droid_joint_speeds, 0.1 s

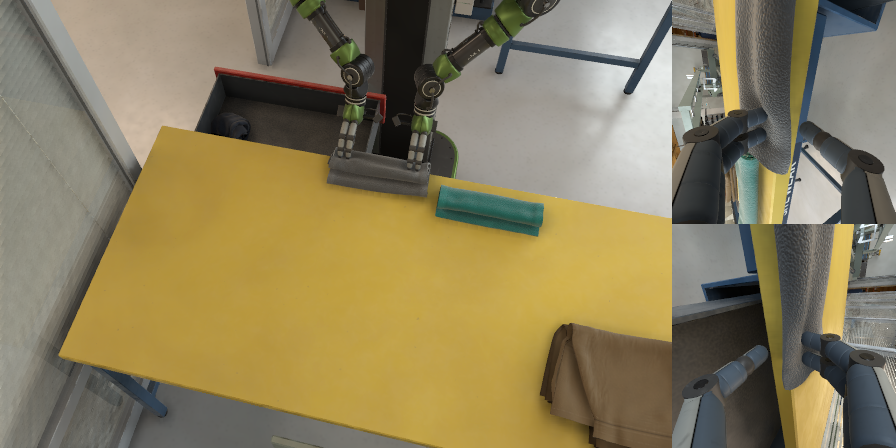R joints -59 -22 76 -24 -46 75, 314 -94 802, 87 0 -50, 50 0 87, 34, tips 0 -25 145, 12 25 147, -12 26 147. L joints -57 -23 77 -23 -46 73, 313 103 803, 86 1 -51, -51 0 -86, 33, tips 0 25 146, 12 -25 147, -12 -25 147. Torso joints 826. Base. Camera 1329 171 2328, -45 -14 -88, -23 97 -3

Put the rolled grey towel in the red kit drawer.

[0.02, -0.03, 0.09, 0.03, -0.05, -0.06, 0.77, 0.000, 0.000, 0.000, 0.000, 0.000, 0.000, 0.000, 0.000, 0.000, -0.02, -0.02, 0.02, -0.05, 0.02, 0.06, 0.78, 0.000, 0.000, 0.000, 0.000, 0.000, 0.000, 0.000, 0.000, 0.000, 0.000, 0.000, 0.000, 0.00]
